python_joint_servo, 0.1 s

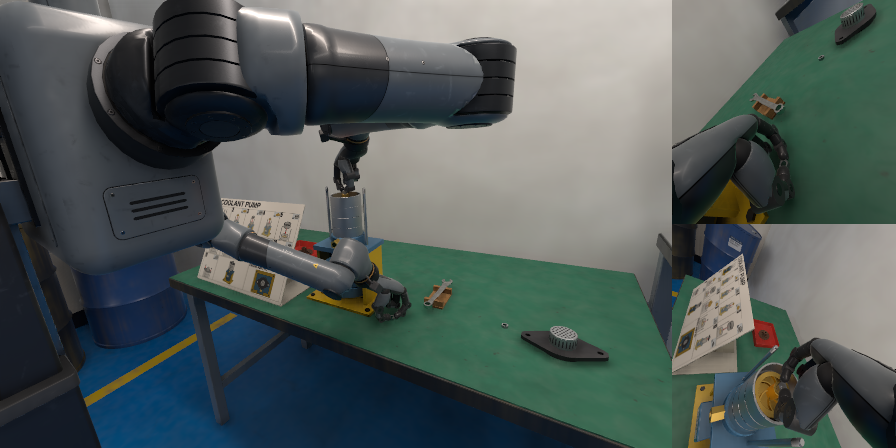R joints 73 52 -70 109 72 -54 22, 578 10 306, 0 -2 -100, 60 80 -1, 0, tips 18 35 107, 25 59 109, 6 44 68, -13 41 61. L joints 39 4 -76 66 3 -54 69, 522 -147 -1, 1 1 -100, -94 34 -1, 1, tips 17 -33 107, 25 -57 109, 6 -45 63, -14 -42 57. Torso joints 681. Base. Camera -94 -499 456, 74 61 -27, 62 -78 -8
right.servo_j([1.276, 0.911, -1.214, 1.907, 1.261, -0.945, 0.392])
right.gripper.move(0.000)
right.move_thumb(0.018, 0.035, 0.107)
right.move_index(0.025, 0.059, 0.109)
right.move_middle(0.006, 0.044, 0.068)
right.move_ring(-0.013, 0.041, 0.061)
left.servo_j([0.675, 0.069, -1.323, 1.145, 0.051, -0.945, 1.204])
left.gripper.move(0.001)
left.move_thumb(0.017, -0.033, 0.107)
left.move_index(0.025, -0.057, 0.109)
left.move_middle(0.006, -0.045, 0.063)
left.move_ring(-0.014, -0.042, 0.057)
torso.move(0.681)
base.move(0.000, 0.000, 0.000)

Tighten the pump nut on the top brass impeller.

right.servo_j([1.260, 0.880, -1.255, 1.984, 0.921, -1.116, 0.984])
right.move_thumb(0.019, 0.042, 0.105)
right.move_index(0.025, 0.053, 0.105)
right.move_middle(0.006, 0.045, 0.066)
right.move_ring(-0.013, 0.042, 0.058)
left.servo_j([0.676, 0.067, -1.323, 1.138, 0.053, -0.941, 1.203])
left.gripper.move(0.000)
left.move_thumb(0.019, -0.040, 0.105)
left.move_index(0.025, -0.050, 0.105)
left.move_ring(-0.013, -0.042, 0.057)
